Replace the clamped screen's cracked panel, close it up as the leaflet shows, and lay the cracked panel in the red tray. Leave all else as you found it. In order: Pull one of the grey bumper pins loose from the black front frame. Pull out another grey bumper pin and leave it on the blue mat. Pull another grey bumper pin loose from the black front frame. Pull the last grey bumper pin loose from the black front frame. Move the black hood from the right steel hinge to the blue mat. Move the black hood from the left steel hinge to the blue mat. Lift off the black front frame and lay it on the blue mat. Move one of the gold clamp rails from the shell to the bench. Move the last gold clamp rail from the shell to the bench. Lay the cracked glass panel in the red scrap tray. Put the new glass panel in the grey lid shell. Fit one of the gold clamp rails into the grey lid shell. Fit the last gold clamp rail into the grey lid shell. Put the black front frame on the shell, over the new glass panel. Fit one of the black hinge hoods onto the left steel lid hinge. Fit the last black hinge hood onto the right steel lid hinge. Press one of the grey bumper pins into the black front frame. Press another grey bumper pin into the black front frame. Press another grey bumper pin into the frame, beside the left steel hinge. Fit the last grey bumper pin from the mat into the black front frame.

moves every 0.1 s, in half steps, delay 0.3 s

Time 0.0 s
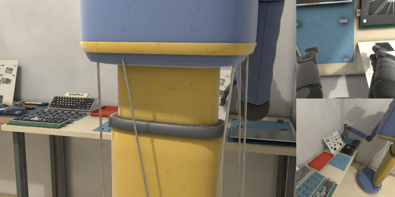C510 R618582682500600500409500541153t500408677i515590678m485590678e593560562

R497498499
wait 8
R497496497t500501500i500499500m500499500
R493494490t500509500i500491500m500491500
R490494482t500512500i500488500m500488500
R488494477t500511499i500489499m500489499e509506481
R488496477t500508499i500490499m500490499e519506479
R493498484t500506500i500489500m500489500
R497500493500500500500t500506500i500488500m500488500
Rt500506500i500488500m500488500
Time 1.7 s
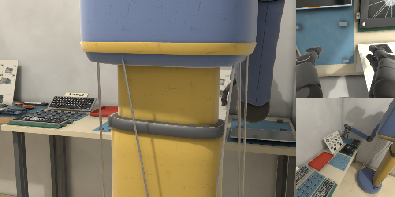C510 R616581679500600500409500541135t500420677i515578678m485578678e593561559

Rt500507500i500488500m500488500
Rt500508500i500488500m500488500
R497496499t500509500i500488500m500488500
Rt500509500i500488497m500488497
Rt500509500i500488491m500488491
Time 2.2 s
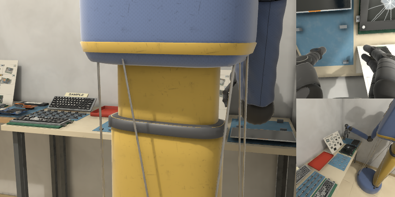C510 R615581677500600500409500541107t500431677i515560678m485560678e595561557

Rt500510500i500494495m500494495 B500503502
Rt500510500i500497495m500497495 B499509505
Rt500511494 B497517510
Rt500505497i500499499m500499499 B495526516
Rt500507500i500495498m500495498 B494534521
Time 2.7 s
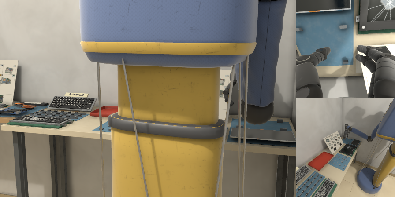C510 R615581677500600500409500541077t500443677i515542672m485542672e594561557

Rt500503497i500500499m500500499 B493542525
Rt500505499i500498500m500498500 B492549529
Rt500499498i500503501m500503501 B490555533
Rt500499497i500502500m500502500 B489560536
Rt500500496 B488566539
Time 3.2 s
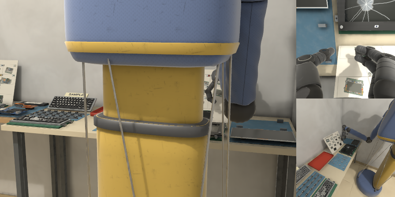C510 R590581686500600500406500535059t500457674i515538669m485538669e577561565

B487568541
B486572544
Rt500500499 B486572544
B486573544
B486573544
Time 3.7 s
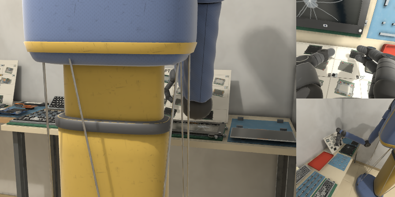C510 R542581699500600500403500524060t500458669i515540669m485540669e539561579

B487571543
B488568541
B488564538
B489559535
B490553532
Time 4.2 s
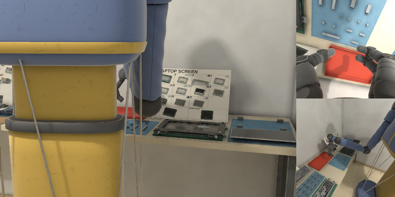C510 R476581707500600500400500508060t500458668i515541669m485541669e492561588

B492547529
B493540524
B495532519
B496524514
B498515509
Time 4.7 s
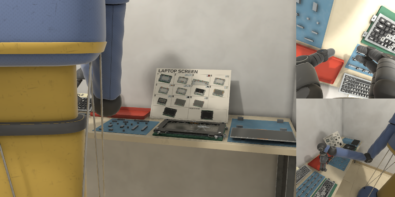C510 R421581706500600500400500496060t500458668i515541669m485541669e454561590

hold
hold
hold
hold
R494496501502500499500
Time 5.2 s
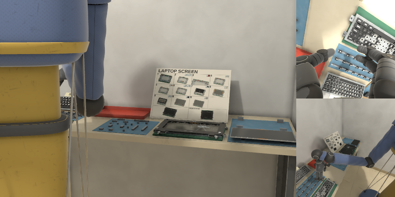C510 R397581704501600500401501490060t500458668i515541669m485541669e440561590

R491494504505500496500
R494492511507498495500
R495490518509498496500
R491488524514498496500e507496512
R488486527515496495500
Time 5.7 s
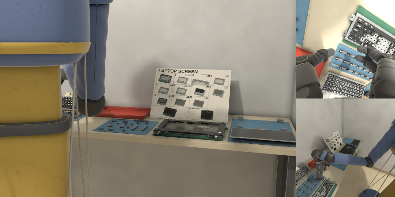C510 R397581705501600501400501490060t500458668i515541669m485541669e441561591

R482484530517494495500
R478484534521494493500e525492522
R475482537524494494500e527492521
R471480539526492495500e530492524
R464480538527490497500e534490527
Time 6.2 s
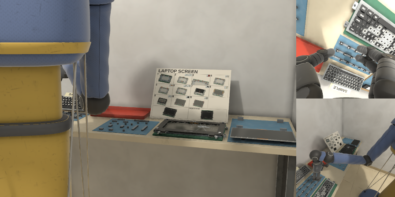C510 R396578711505599511401506488060t500458668i515541669m485541669e445560595

R459482535527488497500e538488527
R453480533528486499500e539484529
R449482529529484501500e543484529
R445486524528482503500e545482528
R443488518527480506500e547480532
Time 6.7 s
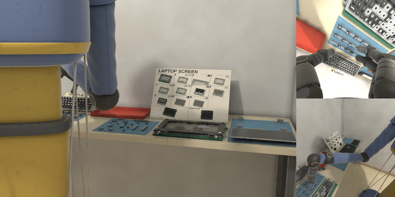C510 R387574723509593535403516483060t500458668i515541669m485541669e455557602

R445488513523478507500e549476533
R451488508521478508500e553472536
R457486506519480509500e556466539
R465486504515480509500e555464541
R474482505512482508500e556458543
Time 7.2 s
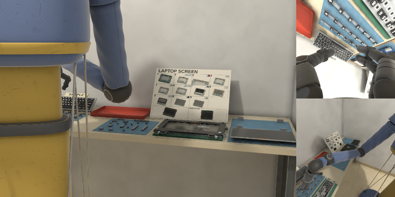C510 R375571729503584555406520474060t500458668i515541669m485541669e468550613

R486480504510482509500e559452544
R495480504508484509500e563448544
R506480504508486508500e563444544
R514482503504488505500e562438543
R523484503502490505500e564432542
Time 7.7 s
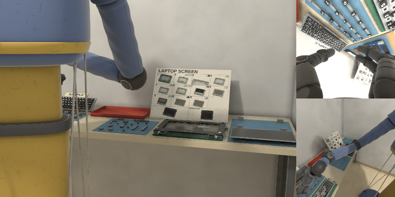C510 R366568732487573567410520461060t500458668i515541669m485541669e484538626

R531486502500490504500e565428539
R540492498497490503500e568428536
R549494496495492502500e566424532
R557498495492494501500e567420528
R567502493490498502500e568416525
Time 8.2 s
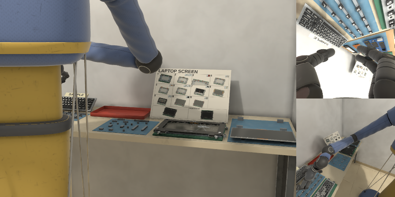C510 R371564733478569568413517454060t500458668i515541669m485541669e501521638

R574506490487500501500e568414521
R582506488487500499500e567414514
R589506485484502498500e565416509
R599508481482506499500e565416504
R604508479482508499500e565414500
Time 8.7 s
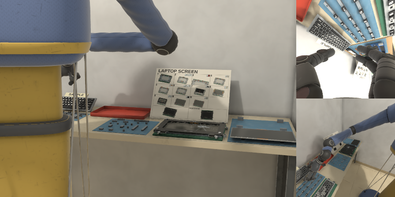C510 R387565732474573563414513450060t500458668i515541669m485541669e519500644

R610506476481510497500e563414494
R612506473479512496500e559420490
R615504469479514496500e556424484
R614504466480516498500e555426480
R617502462478518499500e553426477
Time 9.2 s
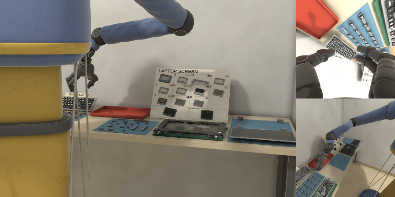C510 R413568727478581554412507454060t500458668i515541669m485541669e536479644

R617500458477520497500e552432473
R615498454479522496500e550436469
R610496452479522496500e545440469
R605496450480522498500e540446467
R599494448480524498500e539456464
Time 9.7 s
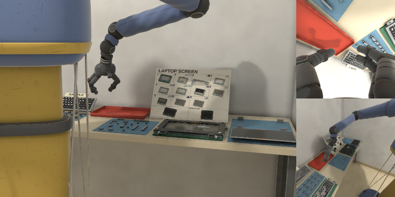C510 R441570719485589543406501465060t500458668i515541669m485541669e551460638

R594494446480524498500e537456464
R589494444481524497500e536462462
R583494444481522497500e534464463
R576492443482522499500e530468463
R568490446484522498500e525470467
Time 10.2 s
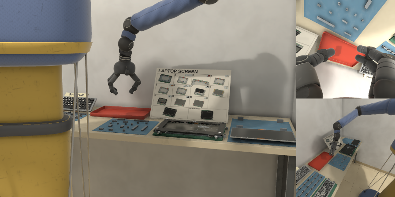C510 R471570704494596528401497487060t500458668i515541669m485541669e563446628

R564492446484522498500e526478465
R556492447485520500500e522480466
R548494451487518499500e521482469
R544492455488518498500e518482472
R538494457488516498500e516486476
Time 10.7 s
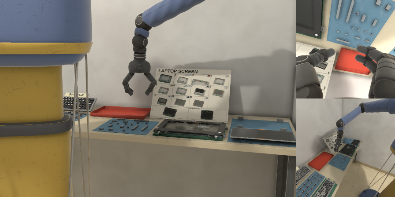C510 R490569691498599516400497506060t500458668i515541669m485541669e571438618

R532492462491514500500e512490477
R526494465491512500500e513490479
R521494469491510500500
R517496475493508499500
R514496481496508500500
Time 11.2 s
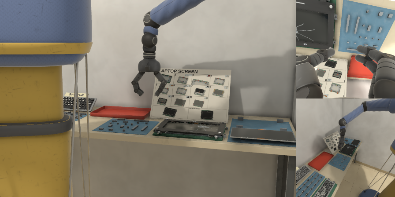C510 R503568678500600506403498523060t500458668i515541669m485541669e576434610

R507496486497506499500
R502496490
R499496494
hold
hold
